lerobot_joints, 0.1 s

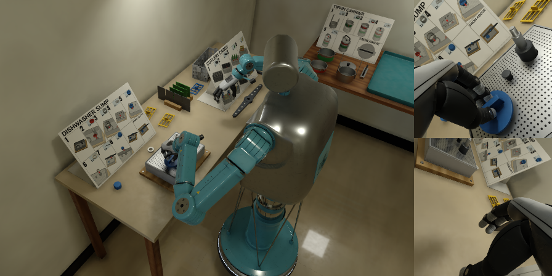R joints 37 64 -35 123 73 -63 -5, 427 -238 133, 0 0 -100, 64 77 0, 70, tips 15 4 124, 24 89 125, 6 89 125. L joints 31 54 -41 134 26 -83 57, 430 230 102, 2 0 -100, -100 2 -2, 5, tips 15 -36 124, 23 -56 126, 7 -56 125. Torso joints 307. Base. Camera -200 996 1241, 36 -60 -71, -84 -54 4
{"right_j1.pos": 37.0, "right_j2.pos": 64.1, "right_j3.pos": -35.1, "right_j4.pos": 123.1, "right_j5.pos": 72.9, "right_j6.pos": -63.1, "right_j7.pos": -5.4, "right_grip.pos": 72, "right_thumb_x.pos": 15.0, "right_thumb_y.pos": 4.5, "right_thumb_z.pos": 124.3, "right_index_x.pos": 23.9, "right_index_y.pos": 89.1, "right_index_z.pos": 125.2, "right_middle_x.pos": 6.1, "right_middle_y.pos": 89.1, "right_middle_z.pos": 124.9, "left_j1.pos": 31.5, "left_j2.pos": 53.9, "left_j3.pos": -40.8, "left_j4.pos": 134.2, "left_j5.pos": 26.4, "left_j6.pos": -83.4, "left_j7.pos": 56.7, "left_grip.pos": 5, "left_thumb_x.pos": 15.5, "left_thumb_y.pos": -36.4, "left_thumb_z.pos": 124.2, "left_index_x.pos": 23.4, "left_index_y.pos": -56.2, "left_index_z.pos": 125.7, "left_middle_x.pos": 7.2, "left_middle_y.pos": -56.0, "left_middle_z.pos": 125.4, "t1.pos": 306.7, "forward.pos": 0.0, "left.pos": 0.0, "turn_left.pos": 0.0}

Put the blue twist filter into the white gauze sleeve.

{"right_j1.pos": 37.0, "right_j2.pos": 64.2, "right_j3.pos": -35.1, "right_j4.pos": 123.1, "right_j5.pos": 72.9, "right_j6.pos": -63.1, "right_j7.pos": -5.4, "right_grip.pos": 73, "right_thumb_x.pos": 15.1, "right_thumb_y.pos": 4.5, "right_thumb_z.pos": 124.3, "right_index_x.pos": 23.9, "right_index_y.pos": 89.3, "right_index_z.pos": 125.2, "right_middle_x.pos": 6.1, "right_middle_y.pos": 89.3, "right_middle_z.pos": 124.9, "left_j1.pos": 30.6, "left_j2.pos": 53.7, "left_j3.pos": -41.2, "left_j4.pos": 133.6, "left_j5.pos": 25.2, "left_j6.pos": -82.4, "left_j7.pos": 56.8, "left_grip.pos": 0, "left_thumb_x.pos": 17.2, "left_thumb_y.pos": -53.9, "left_thumb_z.pos": 118.1, "left_index_x.pos": 21.8, "left_index_y.pos": -47.6, "left_index_z.pos": 122.4, "left_middle_x.pos": 6.1, "left_middle_y.pos": -47.0, "left_middle_z.pos": 121.2, "t1.pos": 306.7, "forward.pos": 0.0, "left.pos": 0.1, "turn_left.pos": 0.0}
